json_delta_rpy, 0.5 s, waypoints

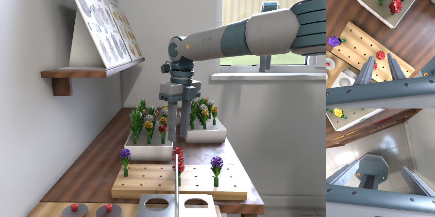R 412 -77 300, 0 0 -100, 0 -100 0, 128. L 549 550 137, 8 -2 -100, -30 -95 0, 41. Base. Camera 201 1231 401, 49 -84 -23, -86 -50 -1

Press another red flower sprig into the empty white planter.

{"right": {"position": {"x": -0.1, "y": 0.2, "z": 0.0}}, "left": {"position": {"x": -0.7, "y": -0.3, "z": -55.0}}}
